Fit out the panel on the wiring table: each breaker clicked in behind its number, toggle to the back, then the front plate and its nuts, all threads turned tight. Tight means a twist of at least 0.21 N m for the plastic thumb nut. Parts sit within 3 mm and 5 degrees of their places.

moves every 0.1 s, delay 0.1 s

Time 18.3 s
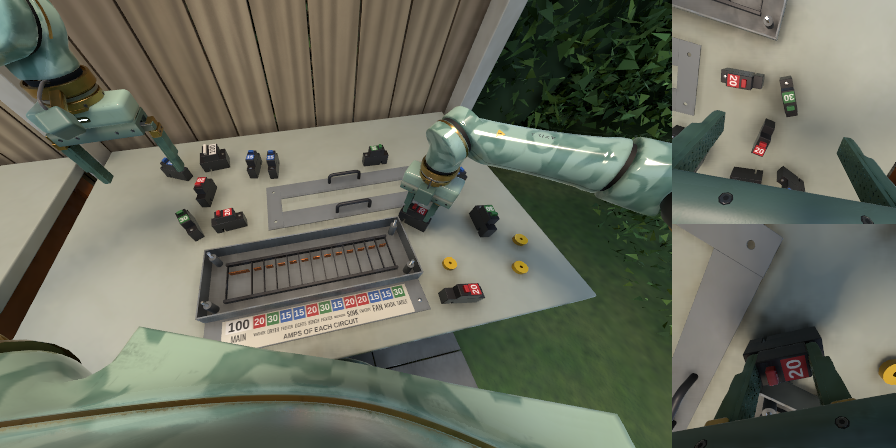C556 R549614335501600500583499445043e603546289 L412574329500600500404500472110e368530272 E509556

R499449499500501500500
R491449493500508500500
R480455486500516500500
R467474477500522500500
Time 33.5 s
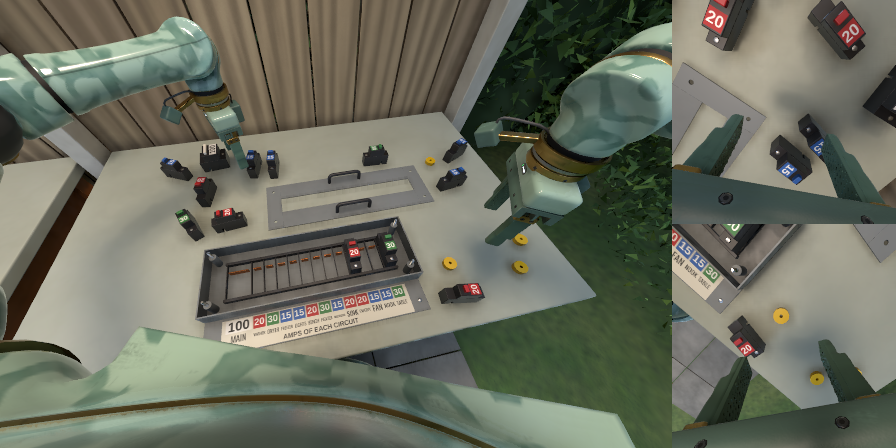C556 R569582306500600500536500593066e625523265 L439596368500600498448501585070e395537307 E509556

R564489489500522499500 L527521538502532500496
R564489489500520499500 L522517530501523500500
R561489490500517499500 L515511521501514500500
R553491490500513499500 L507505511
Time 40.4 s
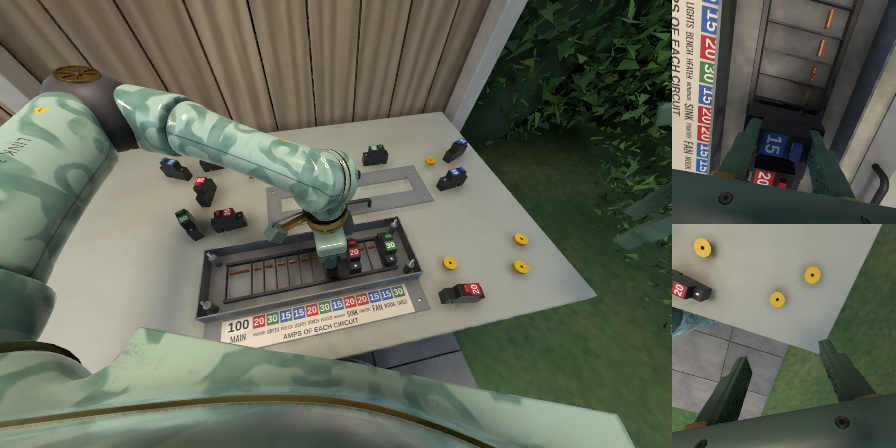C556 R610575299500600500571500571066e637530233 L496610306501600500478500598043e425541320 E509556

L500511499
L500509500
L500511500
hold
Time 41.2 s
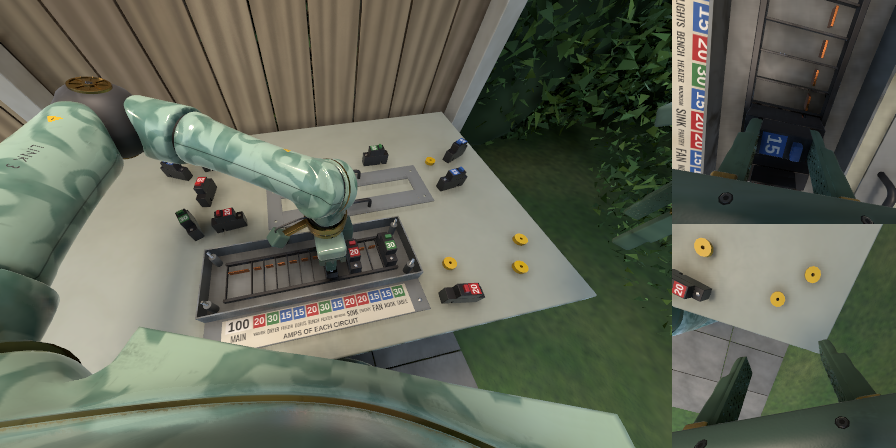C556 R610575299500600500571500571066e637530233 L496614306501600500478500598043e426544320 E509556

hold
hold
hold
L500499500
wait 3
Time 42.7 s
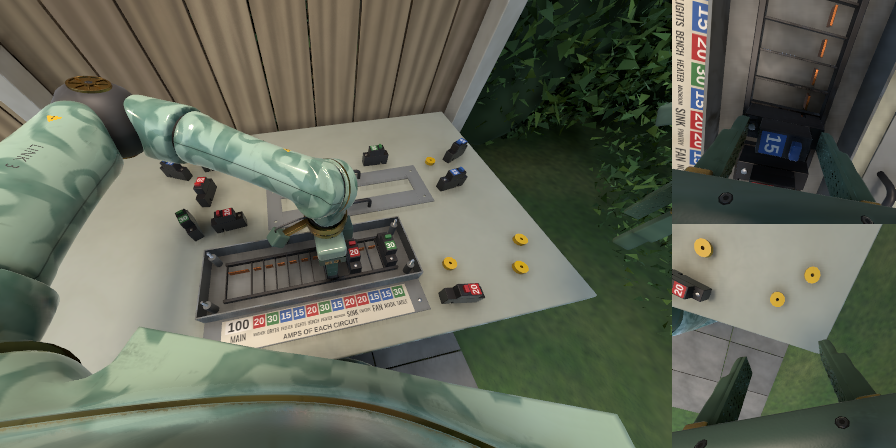C556 R610575299500600500571500571066e637530233 L496614306501600500478500598066e426543319 E509556

hold
L499490499
L499474500
L494462504
L484457509500501500500
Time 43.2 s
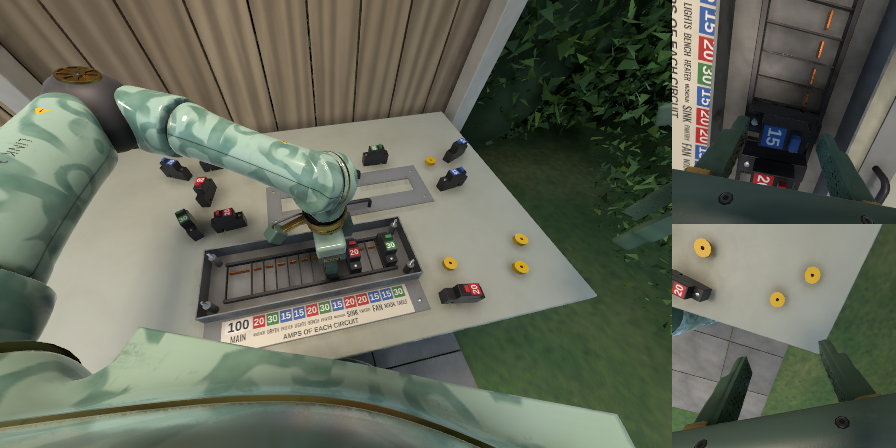C556 R610575299500600500571500571066e637530233 L496608306501600500478500598066e425539320 E509556

L471467516500502500500
L458487524500502500500
L451500529500502501500
L449504529499503501500
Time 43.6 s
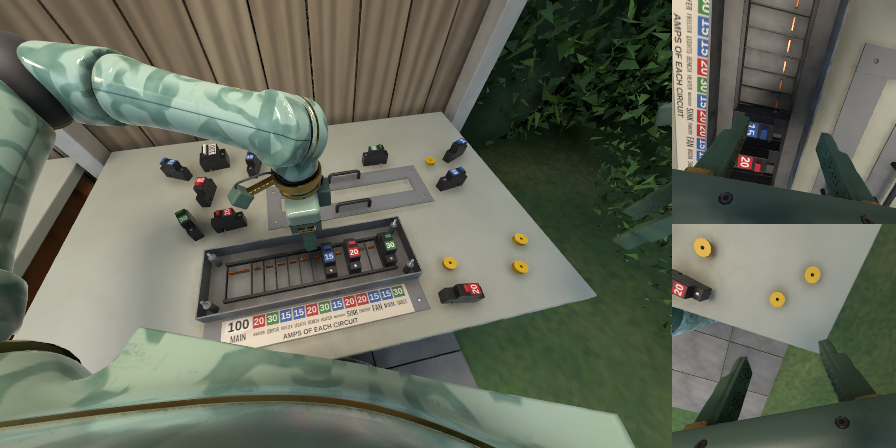C556 R610575299500600500571500571066e637530233 L484595313502600501480500598066e411531315 E509556

L449505529500503501500
L449506529500503501500
L449507529500503501500
L450507529
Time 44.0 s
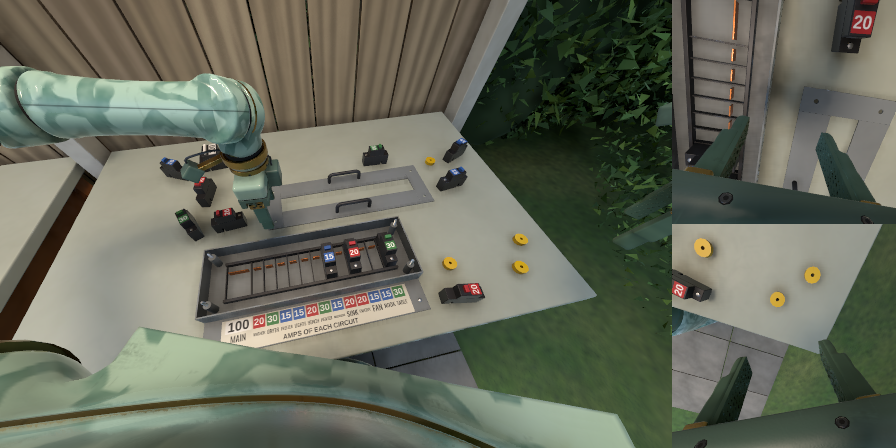C556 R610575299500600500571500571066e637530233 L461597326501600500485500599066e392535305 E509556

L449507529500502501500
L449506529500503501500
L449506529501503500500
L449506530501502500500
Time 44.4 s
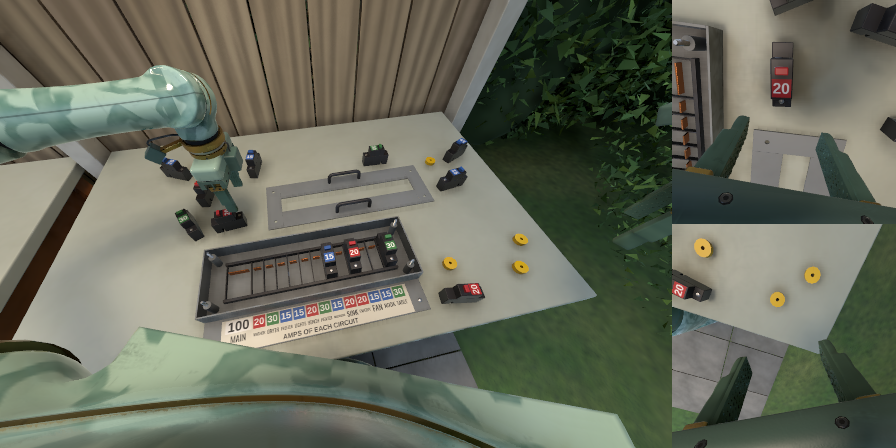C556 R610575299500600500571500571066e637530233 L439600339501600499489501599066e381538295 E509556

L450505529500502501500
L453505527500502501500
L460505524
L469504518501501501500
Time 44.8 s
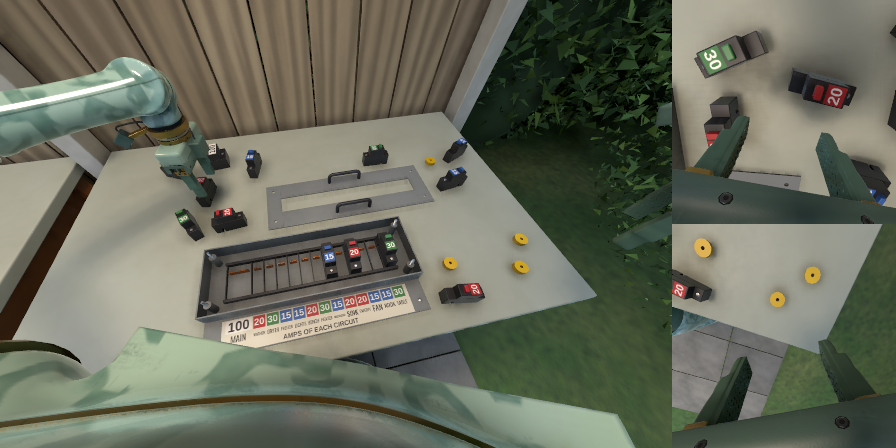C556 R610575299500600500571500571066e637530233 L417603351501600499492501600066e378540291 E509556

L481502511
hold
hold
hold
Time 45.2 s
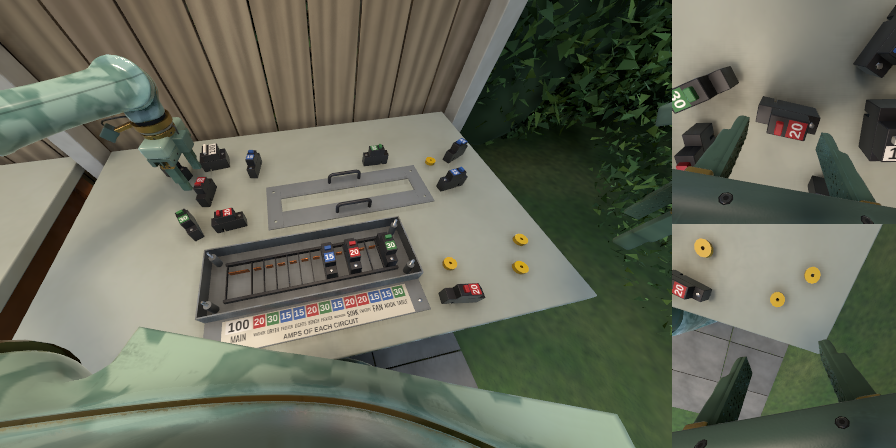C556 R610575299500600500571500571066e637530233 L408604357500600500493500600066e378541291 E509556

L500500500
hold
hold
L501500501
hold
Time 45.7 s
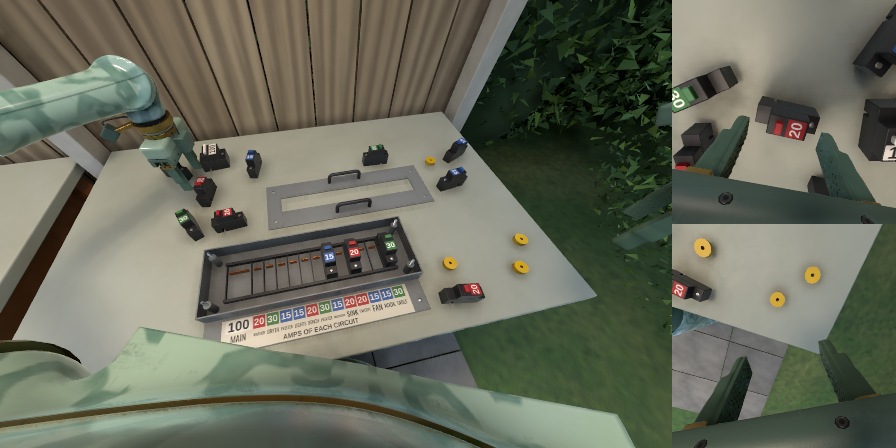C556 R610575299500600500571500571066e637530233 L408604357500600500493500600066e378541291 E509556

hold
hold
L501511501
L502522502
L502523502
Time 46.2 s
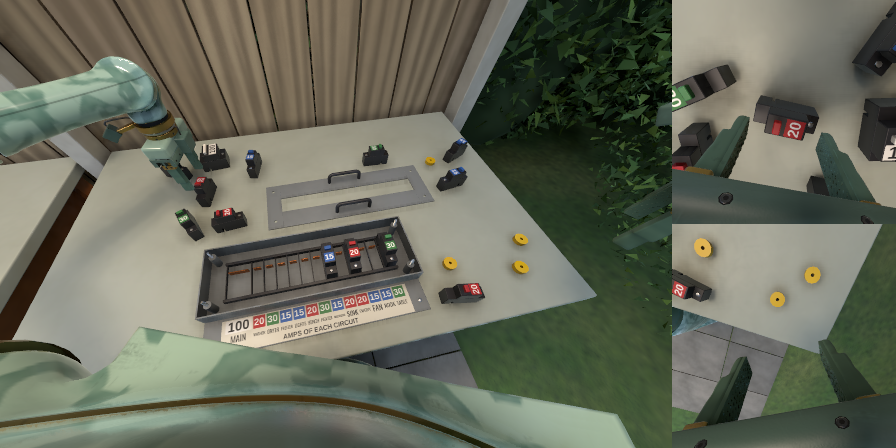C556 R610575299500600500571500571066e637530233 L409606357500600500493500600066e379542292 E509556

L500519501
L500511499
hold
hold
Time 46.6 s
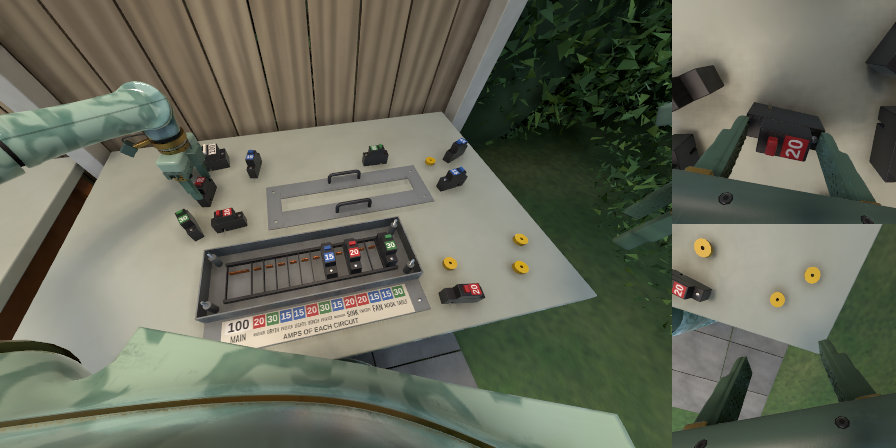C556 R610575299500600500571500571066e637530233 L409614358500600500493500600066e380545293 E509556

L500499500500500500465
hold
hold
hold
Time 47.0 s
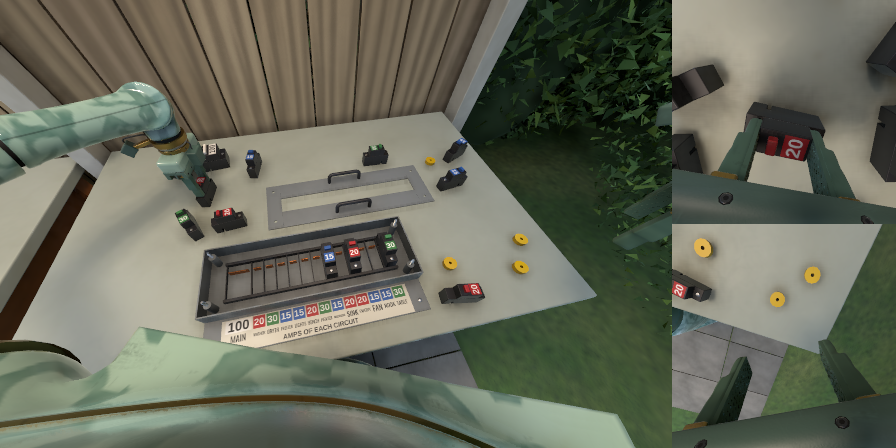C556 R610575299500600500571500571066e637530233 L409614358500600500493500600043e380545293 E509556

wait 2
L500484500
L500467500
L500454500500502500500
L502449498500506500500
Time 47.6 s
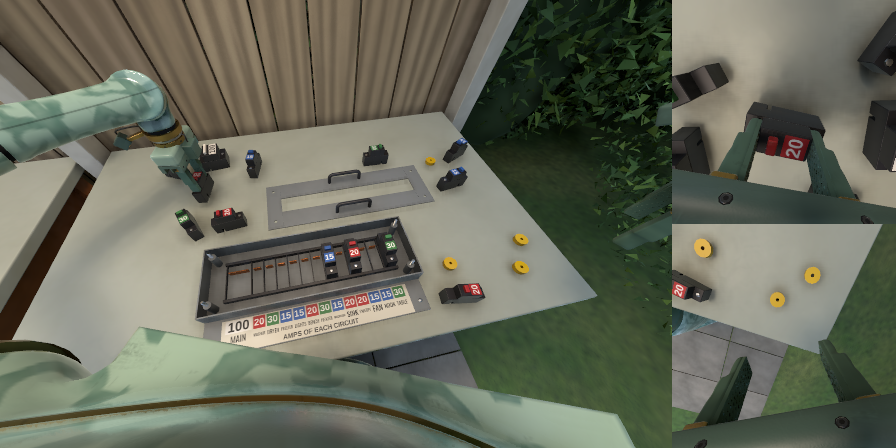C556 R610575299500600500571500571066e637530233 L409607358500600500493500600043e379543292 E509556

L510454492500516500500
L520463485499526500500
L531478477499535499500
L538492471499542499500e500496500
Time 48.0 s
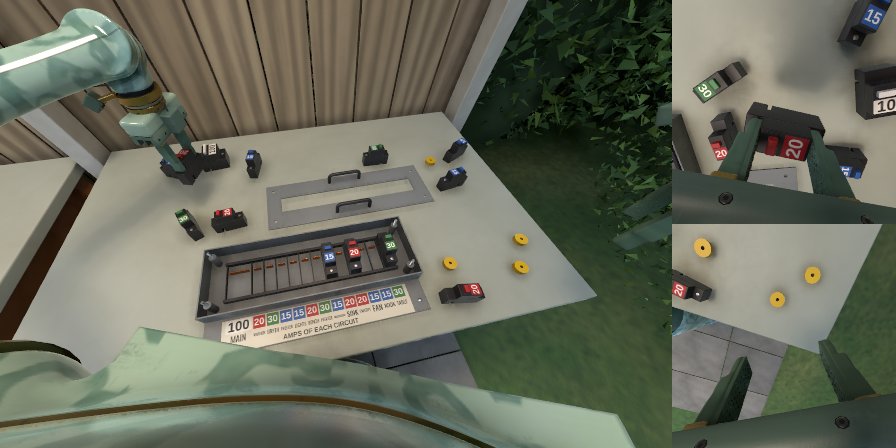C556 R610575299500600500571500571066e637530233 L414588354500600500516500599043e378537291 E509556

L539499470499544500500
L538499472499544500500
L536499473499545499500
L534500474499545499500
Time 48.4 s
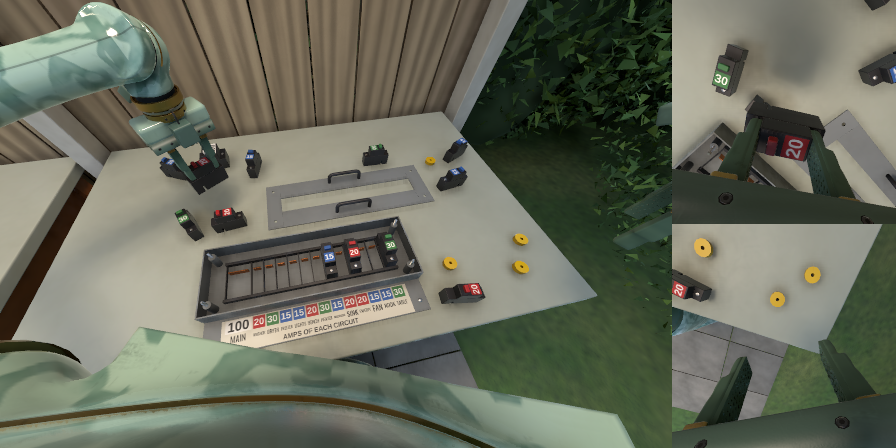C556 R610575299500600500571500571066e637530233 L430586342499600500572501569043e379536291 E509556

L533500474500545499500
L533500475500544499500
L533499475499544499500
L533499475499544500500
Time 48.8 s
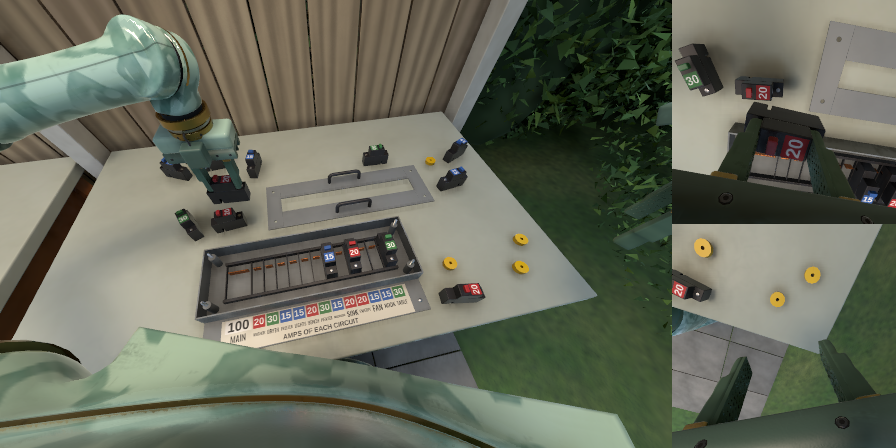C556 R610575299500600500571500571066e637530233 L445586331499600501600501508043e382538295 E509556

L534499474500543500500
L535499473500544499500
L537499472499544499500
L539499471499543500500
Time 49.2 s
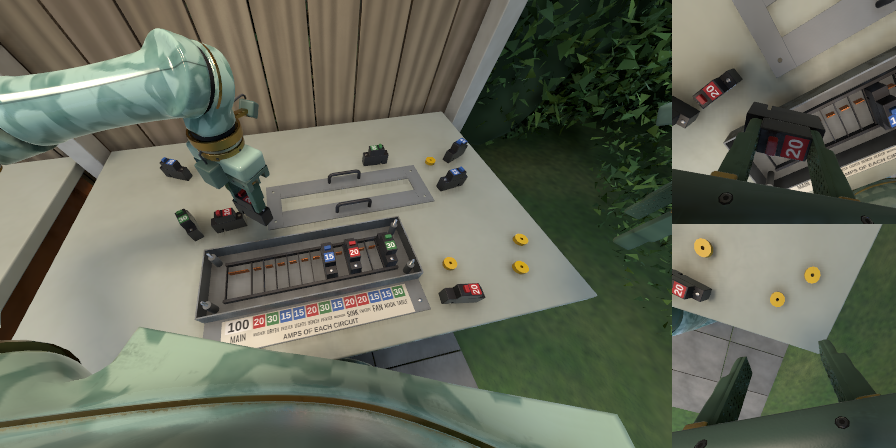C556 R610575299500600500571500571066e637530233 L460586320499600501582501443043e390541303 E509556

L540500470500540500500
L539501470500535499500
L530509476500524499500
L519518485500514499500
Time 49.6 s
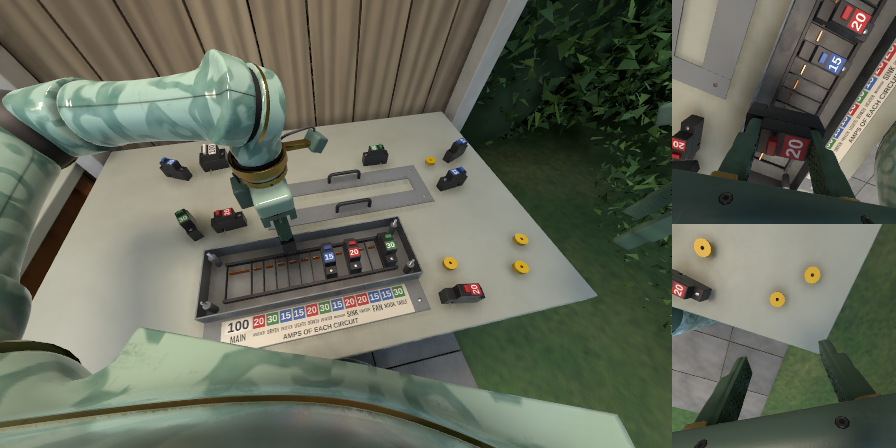C556 R610575299500600500571500571066e637530233 L477586307499600501535501406043e406543313 E509556

L509518493499506499500
L502514497
L500507499
hold
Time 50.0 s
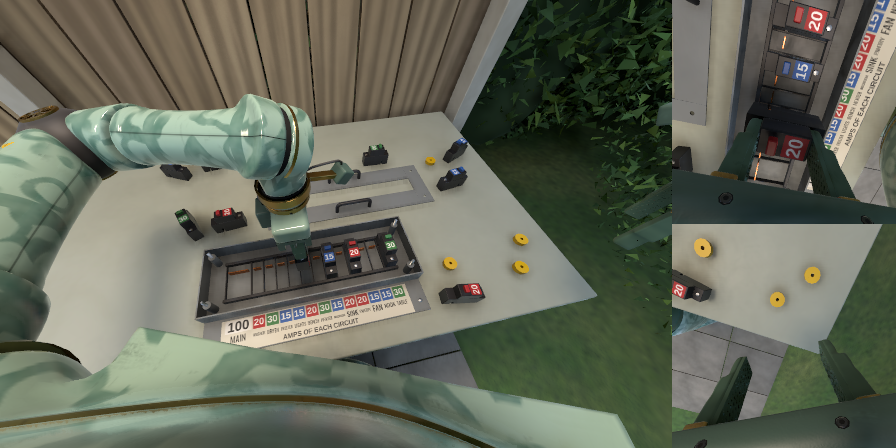C556 R610575299500600500571500571066e637530233 L483594303500600501522500402043e412550315 E509556

hold
L499510500501500500500
L499521500
L499525500
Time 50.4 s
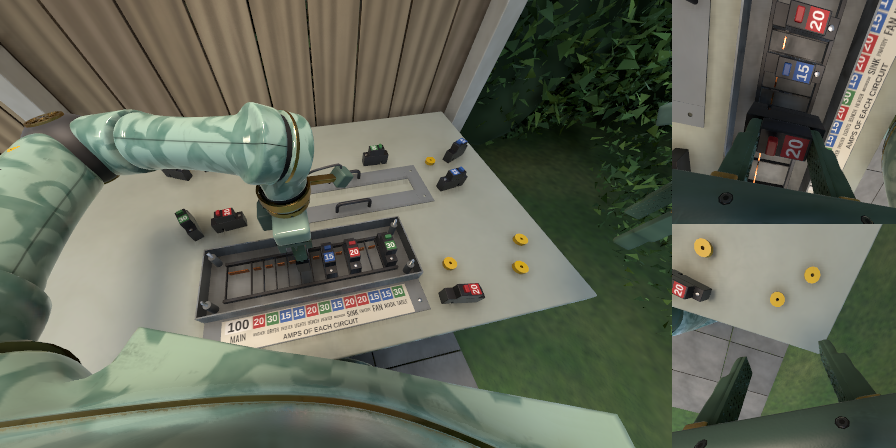C556 R610575299500600500571500571066e637530233 L483596303500600501522501402043e412552314 E509556

L500525500
L500522500
L500518500
L500514500
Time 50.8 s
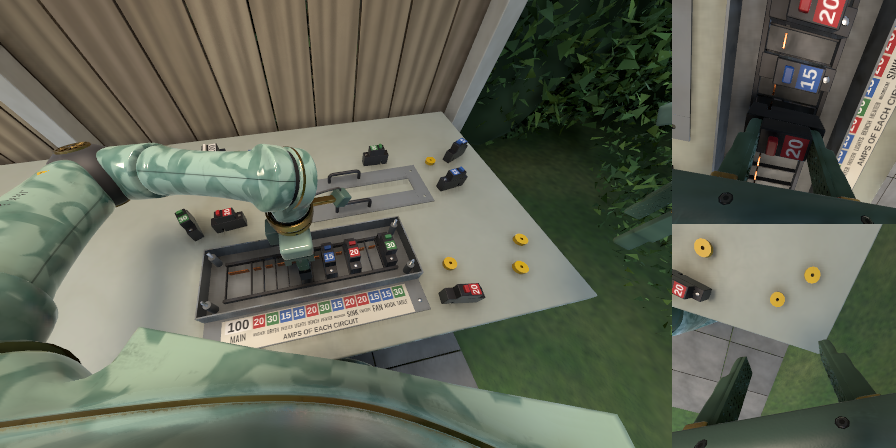C556 R610575299500600500571500571066e637530233 L483607303500600501522501402043e411561311 E509556

L500511499
L499511499
L499511500
L500509500
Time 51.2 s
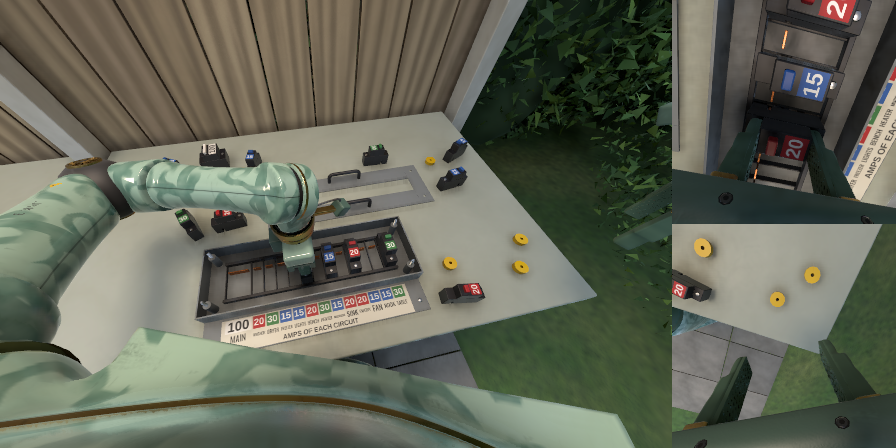C556 R610575299500600500571500571066e637530233 L483613303500600501522501402043e410566310 E509556

L500510501
hold
hold
L500504501
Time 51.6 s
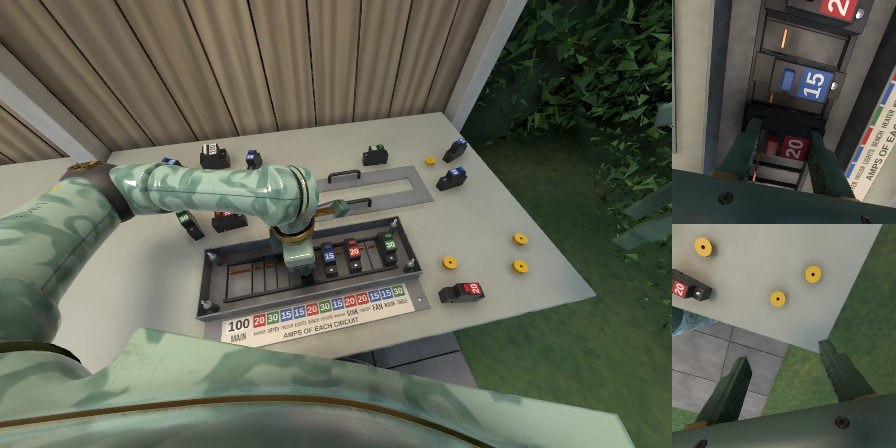C556 R610575299500600500571500571066e637530233 L483614304501600501522501402043e410567310 E509556

L500499501
L500498500
hold
hold
hold
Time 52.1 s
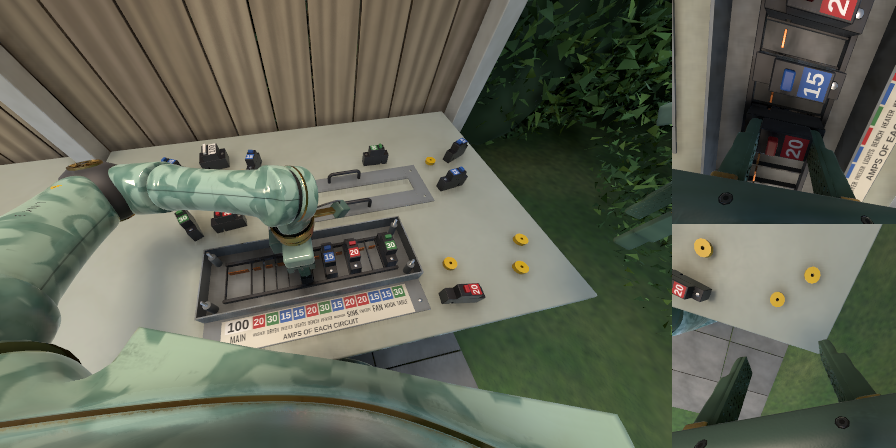C556 R610574299500600500571500571066e637530233 L483613303501600501522501403043e410566309 E509556

L500498501501500500523
hold
hold
hold
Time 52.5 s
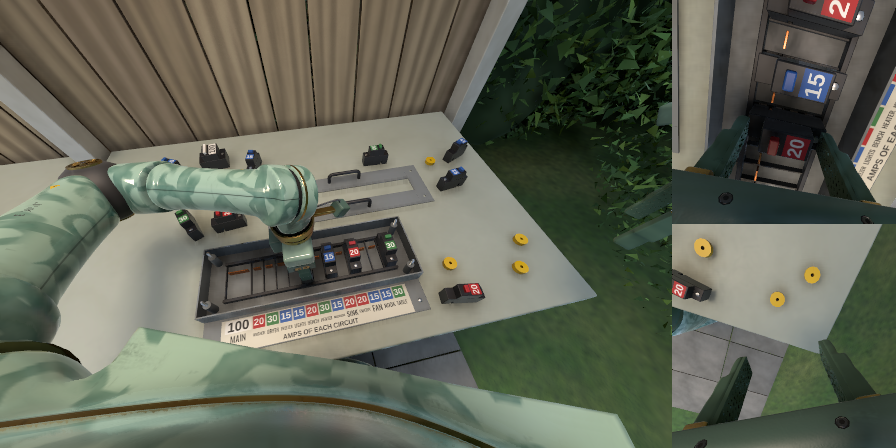C556 R610575299500600500571500571066e637530233 L483613304501600502522502403066e410566309 E509556

L500497499
L500486499500499500500
L499473500500496500500
L498467502500487500500
L495467504499477500500
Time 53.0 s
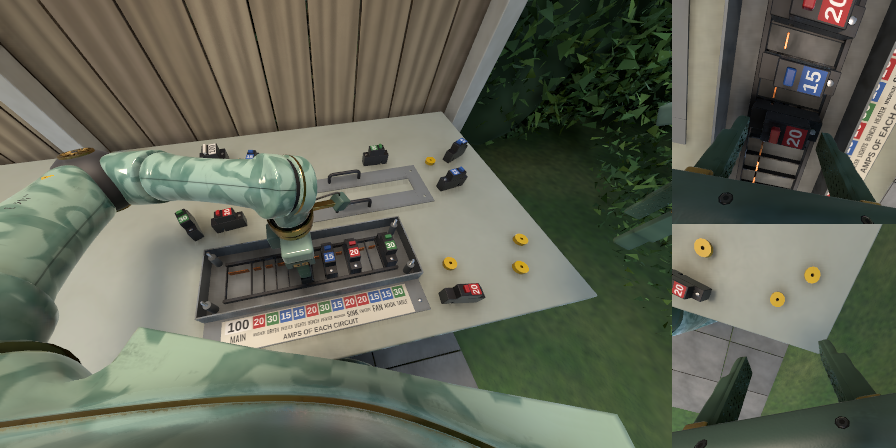C556 R610575299500600500571500571066e637530233 L483607303501600502525502403066e411561312 E509556

L489469510499468500500e489468502
L483472516499461501500e482469497
L478481519500459501500e479475493
L476489521500458500500
